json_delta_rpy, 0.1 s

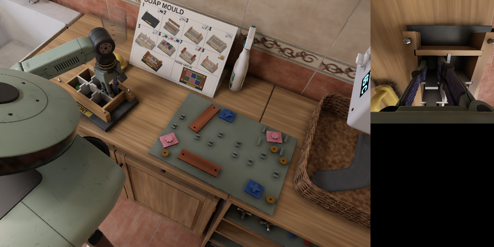R 539 224 61, -1 0 -100, -100 3 1, 23. Base. Camera 71 -371 911, 50 27 -82, 56 -82 7

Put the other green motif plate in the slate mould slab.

{"arm": {"position": {"x": -0.4, "y": -0.1, "z": 4.8}, "grip": 0.14}}
